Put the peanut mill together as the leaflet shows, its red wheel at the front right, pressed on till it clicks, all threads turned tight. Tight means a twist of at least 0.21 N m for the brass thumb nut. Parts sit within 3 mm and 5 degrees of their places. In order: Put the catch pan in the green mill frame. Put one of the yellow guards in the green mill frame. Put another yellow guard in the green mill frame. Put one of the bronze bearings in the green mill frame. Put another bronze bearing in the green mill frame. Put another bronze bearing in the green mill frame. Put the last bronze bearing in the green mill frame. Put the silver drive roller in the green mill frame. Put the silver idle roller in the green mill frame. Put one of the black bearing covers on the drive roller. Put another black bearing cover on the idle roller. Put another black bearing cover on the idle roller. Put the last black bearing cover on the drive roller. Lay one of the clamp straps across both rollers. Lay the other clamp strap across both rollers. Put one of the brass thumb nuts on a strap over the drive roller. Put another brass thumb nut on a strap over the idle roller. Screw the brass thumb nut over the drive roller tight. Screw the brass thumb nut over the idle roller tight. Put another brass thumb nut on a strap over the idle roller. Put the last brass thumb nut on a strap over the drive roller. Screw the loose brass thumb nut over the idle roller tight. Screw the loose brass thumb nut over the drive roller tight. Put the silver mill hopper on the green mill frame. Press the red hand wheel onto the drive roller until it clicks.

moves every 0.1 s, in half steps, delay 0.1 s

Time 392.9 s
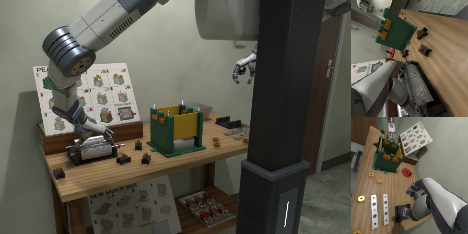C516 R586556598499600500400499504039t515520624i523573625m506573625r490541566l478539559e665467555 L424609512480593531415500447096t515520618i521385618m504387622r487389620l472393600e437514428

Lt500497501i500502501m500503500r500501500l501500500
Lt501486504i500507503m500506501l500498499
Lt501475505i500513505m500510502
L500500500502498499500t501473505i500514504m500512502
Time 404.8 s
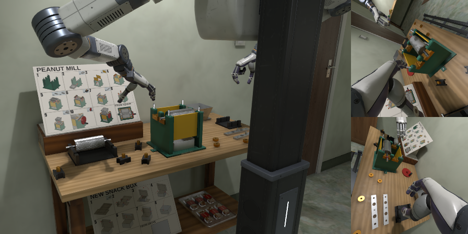C516 R586556598499600500400499504039t515520624i523573625m506573625r490541566l478539559e665467555 L461569536479593531415498448096t515527615i521381616m504379617r487379613l472384593e428502435

L463518497
L449526494
L433536493
L409552488
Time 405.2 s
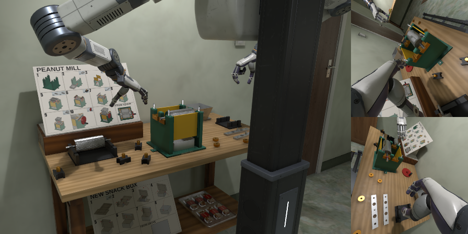C516 R586556598499600500400499504039t515520624i523573625m506573625r490541566l478539559e665467555 L451574535479593531415498448096t515527615i521381616m504379617r487379613l472384593e428502434

L392564485502498499500
L382574481
L385578478
L392572479500500500500
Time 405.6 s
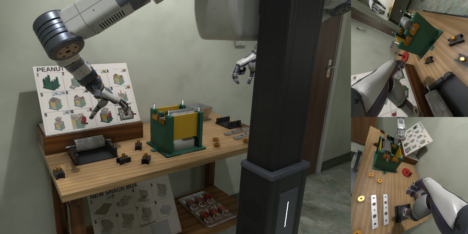C516 R586556598499600500400499504039t515520624i523573625m506573625r490541566l478539559e665467555 L431586532479593531415499447096t515527615i521381616m504379617r487379613l472384593e429504434

L408564480
L428550486500500500500
L454534490
L474516496
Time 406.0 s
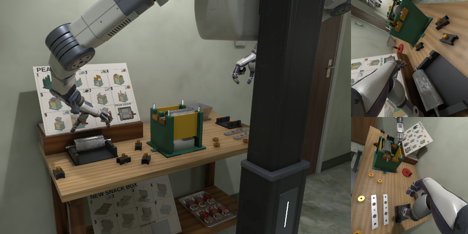C516 R586556598500600500400500504039t515520624i523573625m506573625r490541566l478539559e665467555 L415598529481593532415500447096t515527615i521381616m504379617r487379613l472384593e434512441

L490506498
hold
hold
L498510501
L499522503
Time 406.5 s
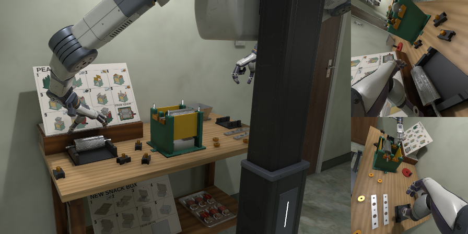C516 R586556598500600500400499504039t515520624i523573625m506573625r490541566l478539559e665467555 L412600529480593532415500447096t515527615i521381616m504379617r487379613l472384593e435513443

L499534503
L501538502
L500536500
L501530502
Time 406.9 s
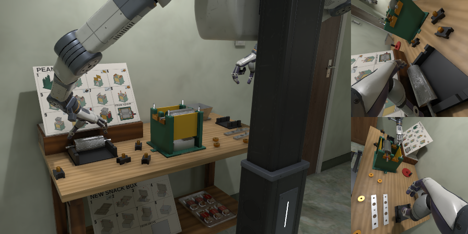C516 R586556598500600500400500504039t515520624i523573625m506573625r490541566l478539559e665467555 L412606529480593532415500447096t515527615i521381616m504379617r487379613l472384593e438517449

L498516501
L500506500
hold
Lt500497502i500506504m500506504r500505504l500505504
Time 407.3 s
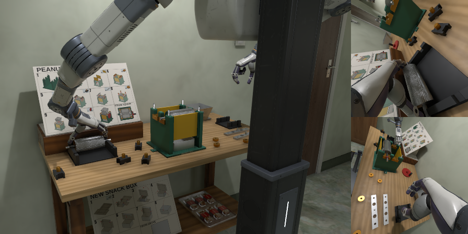C516 R586556598500600500400499504039t515520624i523573625m506573625r490541566l478539559e665467555 L412609529480593532415500447096t515527615i521381616m504379617r487379613l472384593e439518451

L500500500t500495503
Li500506504m500506504r500506504l500505504
Lt500496502i500501500m500506503r500507504l499509506
Lm500506503r500506503
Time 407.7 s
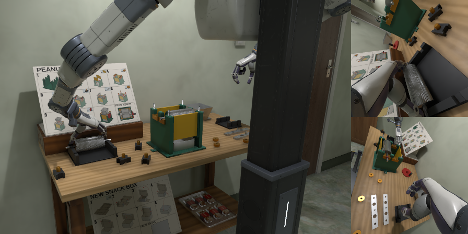C516 R586556598499600500400499504039t515520624i523573625m506573625r490541566l478539559e665467555 L412609529480593532415500447096t515521618i521385619m504386621r488386618l472393601e439518451

Lt500497502m500505503r500506503
Lt500497502m500500499r500505502l500504502
Li500499500m500500499r500505501l500504502
Lt501494502i500502501m500505501r500499500l500494497
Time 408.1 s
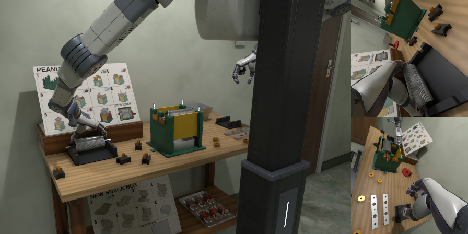C516 R586556598499600500400499504039t515520624i523573625m506573625r490541566l478539559e665467555 L412609529480593532415500447096t515519620i521384618m504386621r488394621l472403606e439518451

Lt500484504i499509503m500509503r500498500
Lt500474505i499515505m500513503
Lt500473504i499515505m500515503
hold
Lt500476504i500516505
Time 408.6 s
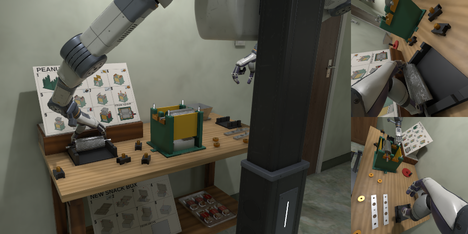C516 R586556598500600500400499504039t515520624i523573625m506573625r490541566l478539559e665467555 L412609529480593531415499447096t515514621i521385618m504386622r488392621l472396602e439518450

L503500501m500516503
L503490501
L503476501e485484482
L499454503502500499500e476474471
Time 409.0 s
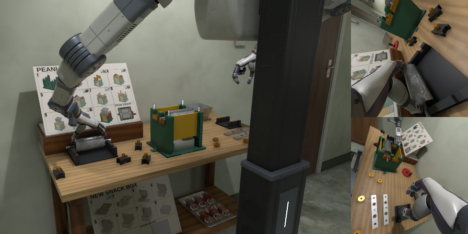C516 R586556598500600500400500504039t515520624i523573625m506573625r490541566l478539559e665467555 L412608529480593531415499447096t516514622i522385618m504386622r488392621l472396602e438517449

L498438501
L502440499t497476503i499516505
L505450496
L502468499
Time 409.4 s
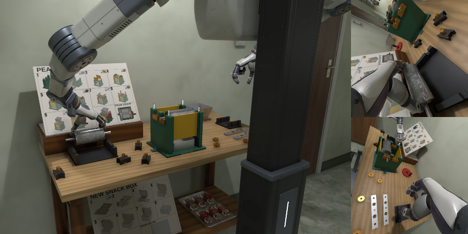C516 R586556598500600500400499504039t515520624i523573625m506573625r490541566l478539559e665467555 L412598529480593532415499447096t517514622i522385618m504386623r488392621l472396602e434512443

Lt495478503m500517503
hold
hold
hold
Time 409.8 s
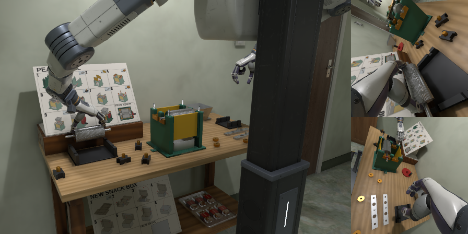C516 R585556598500600500400500504039t515520624i523573625m506573625r490541566l478539559e665467555 L412597529480593532415500447096t516514622i522385618m504386623r488392621l472395602e433511442

hold
L514482502
L527468507
L547448512t495479503i500517506
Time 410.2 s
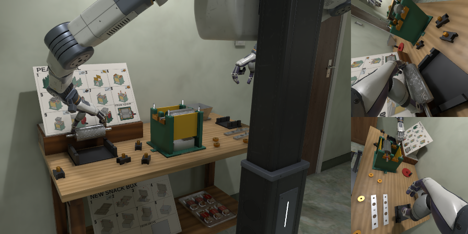C516 R586556598500600500400500504039t515520624i523573625m506573625r490541566l478539559e665467555 L414595530480593532415500447096t516514622i522385618m504386623r488392621l472395602e433511441

L561432514
L574420517
L576418518e478458479
L580418521e479460488
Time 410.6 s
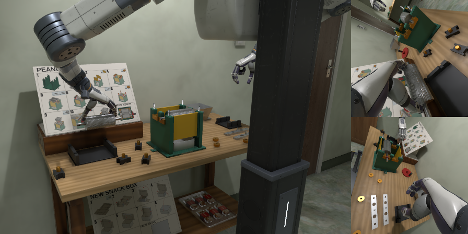C516 R586556598500600500400500504039t515520624i523573625m506573625r490541566l478539559e665467555 L426583533479593532415499447096t515514621i523385619m505386623r488392621l472395602e430505435

L581420523e482466495
L581422523e486474502
L583424524500500500500
L584426526
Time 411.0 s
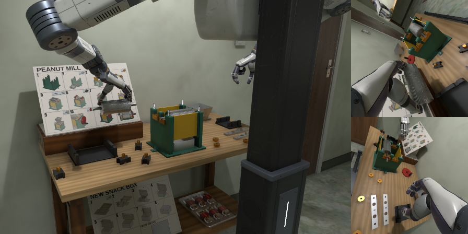C516 R586556598500600500400500504039t515520624i523573625m506573625r490541566l478539559e665467555 L443566538479593531415499447096t515515621i523385619m505386623r488392621l472395602e426497434

L589430528
L587436529
L583444528t497480503i498517505m500518503
L566454525
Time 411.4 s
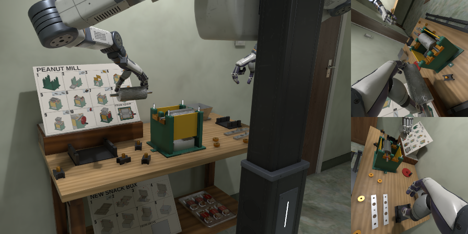C516 R586556598500600500400500504039t515520624i523573625m506573625r490541566l478539559e665467555 L459556543479593531415499447096t515515621i523385619m505386623r488392621l472395602e425497438

L548466518
L536474512
L538476511500502500500
L541476512
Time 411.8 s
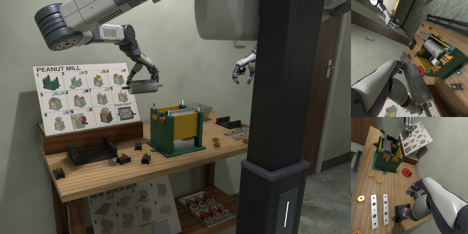C516 R586556598500600500400500504039t515520624i523573625m506573625r490541566l478539559e665467555 L469549547479593531415499447096t515515621i522386619m505387623r488392621l472395602e426500446

L549476517
L570476523
L587482529
L596506527
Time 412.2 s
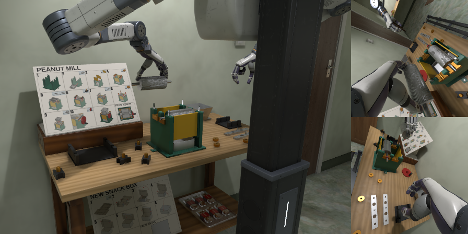C516 R586556598500600500400500504039t515520624i523573625m506573625r490541566l478539559e665467555 L479546550479593531415498448096t515515621i522386619m505387623r488392621l472395602e428502452

L587538522
L569570511
L549584502t497481503i499518506m499518503
L531580497
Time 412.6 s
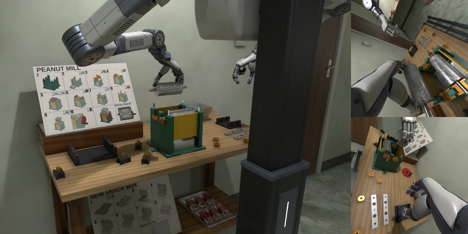C516 R586556598500600500400500504039t515520624i523573625m506573625r490541566l478539559e665467555 L496558555479593531415498448096t515515621i522386619m505387623r488392621l472395602e438514462

L521566497
L513548499
L505536498
L502518499
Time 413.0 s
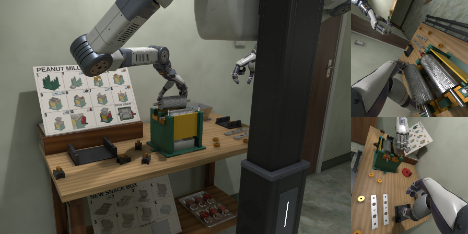C516 R586556598500600500400500504039t515520624i523573625m506573625r490541566l478539559e665467555 L499570554479593531415498448096t515515621i522386619m504387623r488392621l472395602e442518461

hold
L501496497500500500500
hold
L501494497
hold
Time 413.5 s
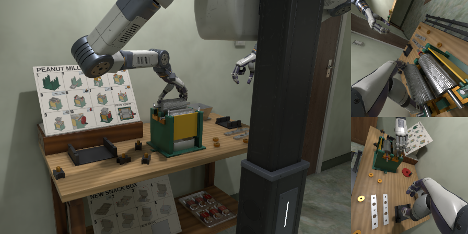C516 R586556598500600500400500504039t515520624i523573625m506573625r490541566l478539559e665467555 L499571554479593531415498448096t515515621i522386619m504387623r488392621l472395602e442519461

L504496498
L504500498
L504508498501500497500
L502514499
L500518500
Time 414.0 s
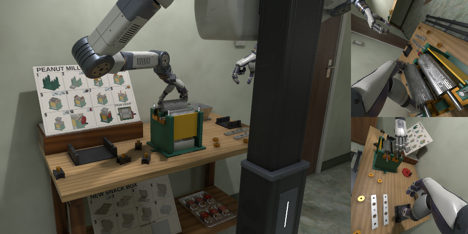C516 R586556598500600500400500504039t515520624i523573625m506573625r490541566l478539559e665467555 L499574554480593531415499448096t515515621i522386619m504387623r488392621l472395602e443520461

L500518500
L501518497
L501518497
L501518497
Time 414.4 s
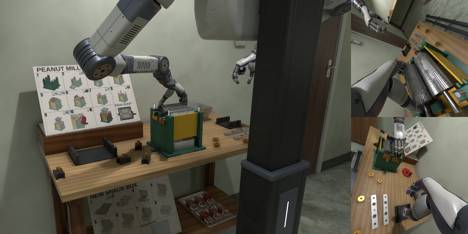C516 R586556598500600500400500504039t515520624i523573625m506573625r490541566l478539559e665467555 L499578554480593531415499448096t515515621i522386619m504387623r488392621l472395602e444521460

L502512499
hold
hold
Li500519505m500519502
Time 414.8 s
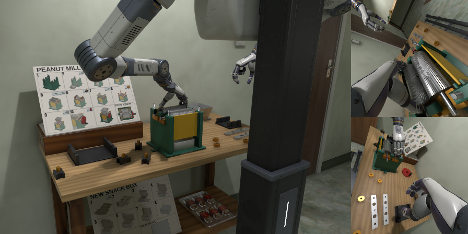C516 R586556598500600500400500504039t515520624i523573625m506573625r490541566l478539559e665467555 L499580554480593532415500448096t515515621i522386619m504387623r488392621l472395602e444521460

hold
L500502500t497485502i500514504m500514502
Lt499495501i500504502m500504501l500499500
Lt500501499i500498499m500498499r500499499
L502500499t500504498i500497498m500497498r500496498l500497498
L502498499t500505497i500495497m500495497r500494497l500495497
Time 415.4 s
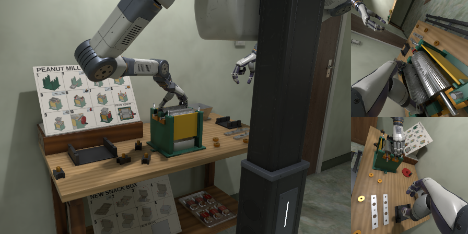C516 R586556598500600500400500504039t515520624i523573625m506573625r490541566l478539559e665467555 L499580554480593532415500447096t516517620i522384618m504386623r488391621l472395602e444521460

L502488499t503508496i499494496m500492495r500491494l500490493
L499478498t499506496i499498499m500496496l500494495
L497462499t498503498i499503502m500500498l500495496
L497456499t498500500m500502500
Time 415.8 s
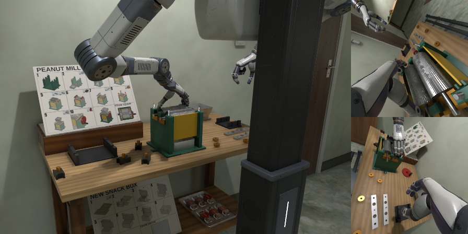C516 R586556598499600500400499504039t515520624i523573625m506573625r490541566l478539559e665467555 L499577554480593532415499448096t516525616i521379615m504380618r487382615l472388597e443520460

L500458500
L500468500
L501482502
L501492502
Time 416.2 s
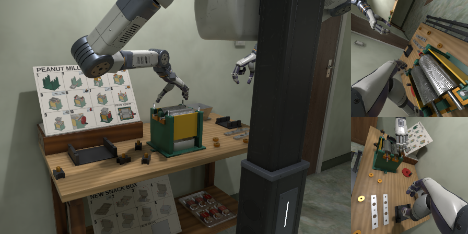C516 R586556598500600500400499504039t515520624i523573625m506573625r490541566l478539559e665467555 L499570554480593532415499448096t515524617i521383617m504382618r487381614l472385594e442519461

hold
hold
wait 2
L500502500
hold
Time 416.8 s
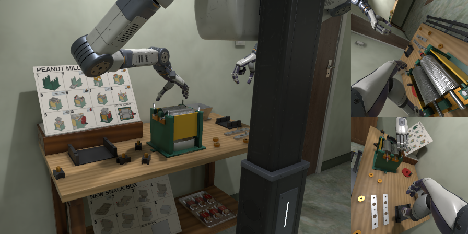C516 R586556598500600500400499504039t515520624i523573625m506573625r490541566l478539559e665467555 L499569554480593532415499448096t515524617i521383617m504382618r487381614l472385594e442518461

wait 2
Lt500499500
Lt500497502i501503503m500502502r500509503l500501501
Lt500493504i502507505m501506504r500543502l501521511
Lt501491506i502510506m502509506r501572477l504556507
Lt503491504i502509504m502510505r502562456l507571479
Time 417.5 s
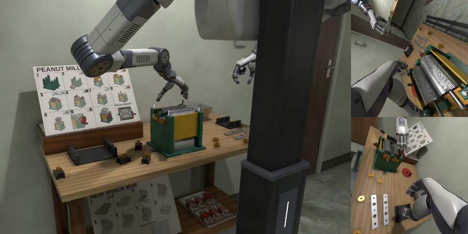C516 R586556598500600500400499504039t515520624i523573625m506573625r490541566l478539559e665467555 L499570554480593532415499448096t515521618i522385620m504384620r487397618l472390598e442518461

Lt500494502r501533456l505550457
Lt499497501l502520460
Ll501503483
Lr501500498l501500497
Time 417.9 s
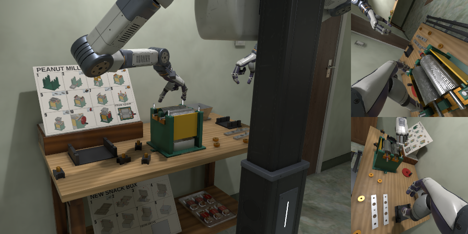C516 R586556598500600500400499504039t515520624i523573625m506573625r490541566l478539559e665467555 L499570554480593532415499448096t516512623i524394624m506393625r489460572l478461566e442518461

Lr501500498l501500498
hold
Lr500500498
Lr500500498
Lr500500498l500499499
L498498496500498500500t500488501i500510501m500508500r500500498
L493492485497488499500t500483501i500516501m500513500
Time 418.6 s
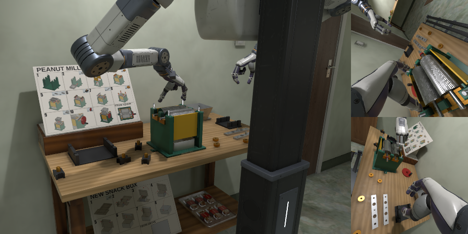C516 R586556598500600500400499504039t515520624i523573625m506573625r490541566l478539559e665467555 L499570554480593532415499448096t515512623i524395624m506394625r490460567l479461560e442519461

L487486466497478497500t500485501i500515501m500513500
L478478442493462494500t500487500i500513500m500512500
L467478423491450491500t500486500i500513500m500512500
L454492413492438486500t500487500i500512500m500512500
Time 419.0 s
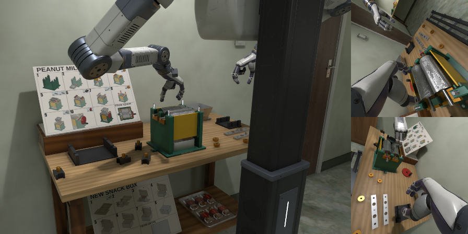C516 R586556598499600500400499504039t515520624i523573625m506573625r490541566l478539559e665467555 L496566546477594524426500432065t515492624i524415625m506411625r490460566l479461560e441520450

L447510416492438486500t500489500i500512500m500512500e503502400
L449524431493446490500t500491500i500512500m500512500e506498416
L461526452497458493500t500492500i500505500m500512500
L472526467497470493500t500498500i500504500m500505500
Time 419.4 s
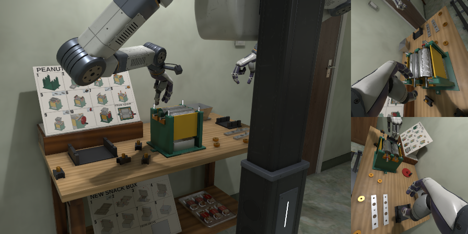C516 R586556597499600500400499504039t515520624i523573625m506573625r490541566l478539559e665467555 L487568531479597512455501411038t515480624i524428625m506424625r490460566l479461560e442520435

L476522476498476495500t500498500i500502500m500505500
L477522478498478496500t500498500m500501500
L476528471498474495500t501488497i499506498m500506498r500499498l500500498
L468546459498462490500t500495499i500503499m500503499r500500499l500500499
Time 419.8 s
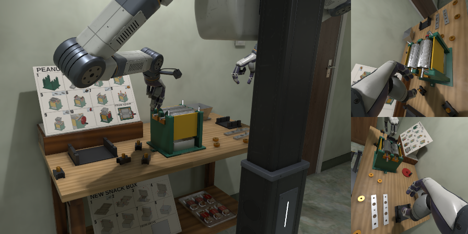C516 R586556598499600500400499504039t515520624i523573625m506573625r490541566l478539559e665467555 L482573525481598506473501404029t515476624i524432625m506432625r490460566l479461560e444520427

L464566448499448487500t501488497i499506499m500507498r500500497l500500498
L469588441500438485500t499505501i500497501m500498501r500500501l500500501
L480600441502434484500
L493604446502436486500t499508502
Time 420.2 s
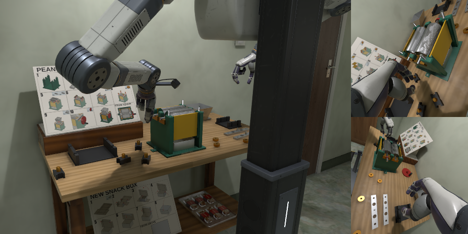C516 R586556598499600500400499504039t515520624i523573625m506573625r490541566l478539559e665467555 L475585516489599500505501400014t516466622i523437624m506437624r490460564l478461558e450522416

L500596456503444488500e585536464
L504574470503458492500
L503550481502472495500
L502524490501486497500
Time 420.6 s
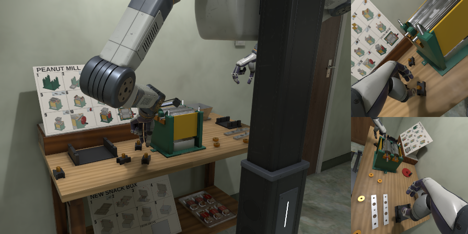C516 R586556598499600500400499504039t515520624i523573625m506573625r490541566l478539559e665467555 L475603507498600499543500410026t515474624i523433625m506433625r490460566l478461559e466529408

hold
L500500500
hold
hold
L499510503
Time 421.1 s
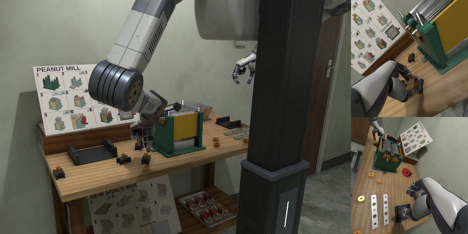C516 R586556598500600500400500504039t515520624i523573625m506573625r490541566l478539559e665467555 L475607505500600500548500412026t515474624i523433625m506433625r490460566l478461559e470530407

L497524503
L496534502502498499500
L498538501t500498500
L500530500500500500500t500495500i500509500m500510500
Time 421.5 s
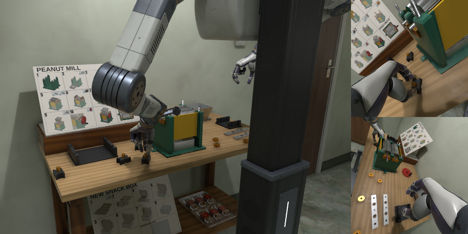C516 R586556598500600500400499504039t515520624i523573625m506573625r490541566l478539559e665467555 L475612506500600500549500413025t515474624i523433625m506433625r490460566l478461559e472532408

L500516500t500495500
L500506500t500495500i500504500m500505500
Lt500496500i500503500m500502500
L500502500t500496500i501500500
Lt500495500
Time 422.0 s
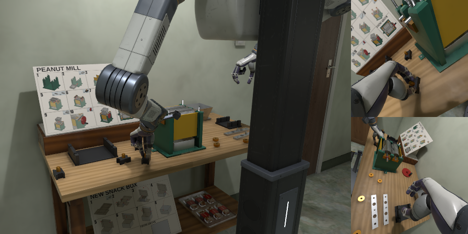C516 R586556598499600500400499504039t515520624i523573625m506573625r490541566l478539559e665467555 L475614506500600500548500413013t514469625i523441625m506441625r490460566l478461559e473533409

Lt501490497i499504498m500504498r500500499l501500499
Lt502482493i498509497m499508496r500500497l501500497
Lt503480491i498510496m499510495
Lt502483493m499508496r500500497
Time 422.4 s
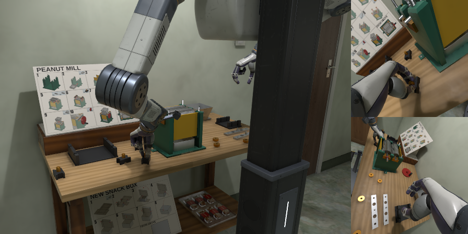C516 R586556598499600500400499504039t515520624i523573625m506573625r490541566l478539559e665467555 L475615506500600500548500413006t515464624i524442625m506443624r490460565l479461558e473533409

L500490500t502482492i498510496m500508496r500500497l500500498
L500476500t502480492i498512496m500509496l500500498
L500464500r500500497l501499498
L500460500r499500497l501499498
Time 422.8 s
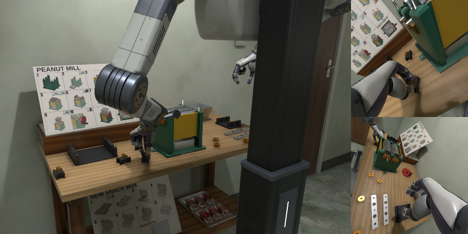C516 R586556598499600500400499504039t515520624i523573625m506573625r490541566l478539559e665467555 L475612506500600500549500413004t515462623i524442625m506445624r491460561l479461555e471532408

L500470500t502482493l500499498
L500484500t501485495i497510497m500506498r500499497l500500498
Lt501488496i497509497m500505498r500499498l500499498
L500500500t501489496i497508497m500504498
